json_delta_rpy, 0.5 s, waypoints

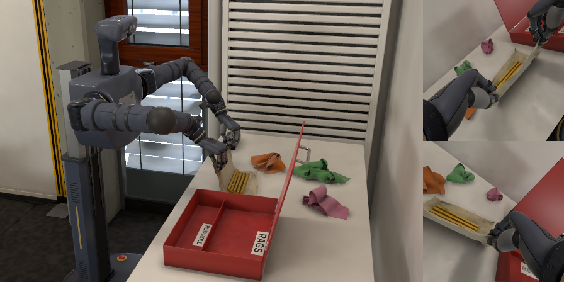R 483 43 928, 13 8 -99, 99 6 14, 0, tips 14 37 125, 20 48 125, 4 46 125, -12 47 122, -27 49 110. L 445 256 925, -1 -19 -98, -96 28 -4, 0, tips 15 -42 125, 22 -52 126, 5 -50 126, -13 -47 121, -27 -49 109. Base. Camera 1031 -1624 1747, -31 87 -38, 94 33 0

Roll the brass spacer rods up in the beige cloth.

{"right": {"position": {"x": -7.9, "y": -0.9, "z": -3.3}, "rotation": {"roll": 0.1, "pitch": -0.7, "yaw": 0.0}, "thumb": {"thumb_x": 2.4, "thumb_y": 16.4, "thumb_z": -5.7}, "index": {"index_x": -0.5, "index_y": -7.3, "index_z": -3.1}, "middle": {"middle_x": 0.3, "middle_y": -2.7, "middle_z": -1.5}, "ring": {"ring_x": 0.0, "ring_y": 0.7, "ring_z": 0.0}, "little": {"little_x": 0.1, "little_y": 0.0, "little_z": 0.0}}, "left": {"position": {"x": -5.7, "y": -0.4, "z": -2.7}, "rotation": {"roll": -0.7, "pitch": -0.9, "yaw": 0.5}, "thumb": {"thumb_x": 0.9, "thumb_y": -14.5, "thumb_z": -5.6}, "index": {"index_x": -1.6, "index_y": 10.1, "index_z": -3.7}, "middle": {"middle_x": -0.4, "middle_y": 4.0, "middle_z": -1.9}, "ring": {"ring_x": 0.0, "ring_y": 0.2, "ring_z": -0.1}, "little": {"little_x": 0.1, "little_y": -0.7, "little_z": 0.0}}}
